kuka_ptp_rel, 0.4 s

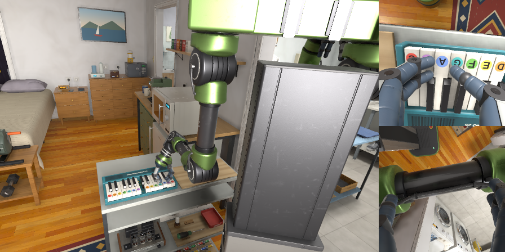R joints -5 77 128 -3 115 2, 274 -199 1612, 0 0 -100, 100 0 0, 126, tips 0 -75 146, 12 74 147, -12 74 147. L joints 28 -6 96 -39 -96 -88, 328 430 914, -5 -5 -100, -55 84 -1, 21, tips 0 20 145, 12 -18 146, -12 -19 147. Torso joints 815. Base. Camera -619 191 1641, 92 12 -38, 15 -99 6

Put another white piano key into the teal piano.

R: PTP_REL {A1 0.03, A2 0.06, A3 0.08, A4 0.02, A5 -0.12, A6 -0.01}
L: PTP_REL {A1 -0.23, A2 0.14, A3 -0.53, A4 -0.28, A5 -0.08, A6 0.52}
L: GRIP(7.5)
L: SET_thumb({thumb_x 0.0, thumb_y -7.7, thumb_z -0.1})
L: SET_index({index_x 0.0, index_y 6.2, index_z 0.1})
L: SET_middle({middle_x 0.0, middle_y 6.3, middle_z 0.6})
